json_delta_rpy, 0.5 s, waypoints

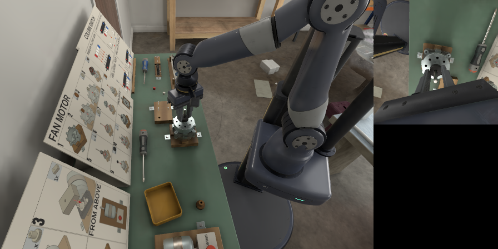R 101 -379 119, 0 0 -100, 82 -57 0, 29. Base. Camera 592 -210 652, -63 -20 -75, -36 93 5

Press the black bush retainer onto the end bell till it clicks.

{"arm": {"position": {"x": 0.0, "y": 0.0, "z": -6.0}, "rotation": {"roll": -0.1, "pitch": 0.0, "yaw": 0.0}, "grip": 0.00}, "base": {"forward": 0.2, "left": 0.1, "turn_left": 0.0}}
